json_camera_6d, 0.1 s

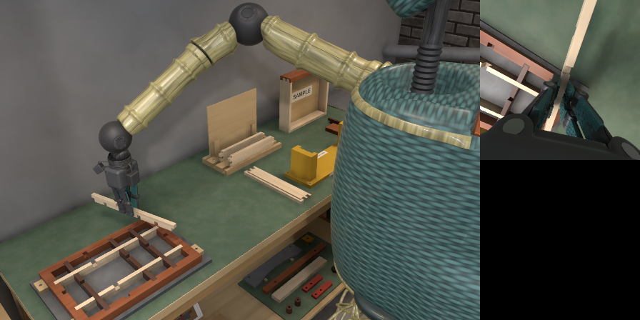R -327 138 1313, 3 87 50, 51 -44 74, 11. Base. Camera 876, -2 -86 -51
{"arm": {"position": [-0.327, 0.138, 1.313], "rotation": [-0.862, -0.232, 0.451, 0.507, -0.444, 0.739], "gripper": 0.011}, "base": [0.000, 0.000, 0.000]}

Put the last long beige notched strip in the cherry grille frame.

{"arm": {"position": [-0.329, 0.154, 1.281], "rotation": [-0.968, -0.100, 0.231, 0.249, -0.493, 0.834], "gripper": 0.000}, "base": [0.000, 0.000, 0.000]}
